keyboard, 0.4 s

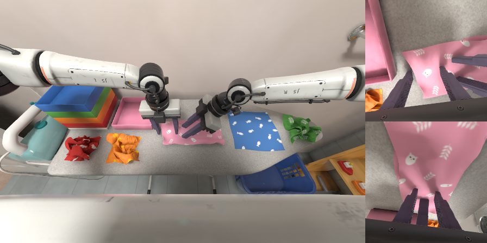R 12 445 266, -57 82 0, 0 0 -100, 40. L -64 450 267, 6 100 0, 100 -6 0, 65. Base. Head 0 55. Camera 1343, 0 82 58, 100 0 0

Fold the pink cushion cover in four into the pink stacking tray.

L> d3 x21
